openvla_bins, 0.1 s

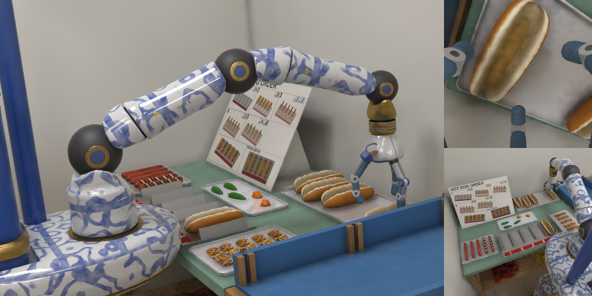R 371 110 1651, 9 97 23, -41 -17 89, 94, tips 0 -55 146, 48 27 146, -47 28 147. Base. Camera 609, -9 -97 -24

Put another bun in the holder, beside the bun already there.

130 134 130 128 128 128 169 128 128 128 128 128 128 128 128 128 128 128 128
